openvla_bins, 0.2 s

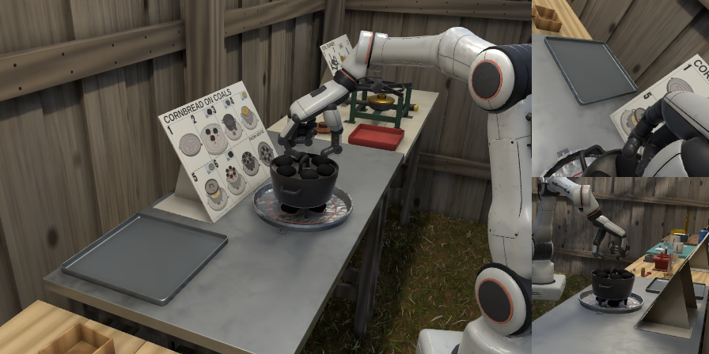R 109 -46 1223, -2 91 42, -99 3 -12, 30, tips 23 31 156, 23 102 158, 9 62 106, -14 57 93, -30 56 84. Base. Camera 638, 2 -91 -42

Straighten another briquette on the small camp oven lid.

127 140 133 128 127 128 56 128 128 128 128 128 128 128 128 128 128 128 128 128 128 128 128 128 128
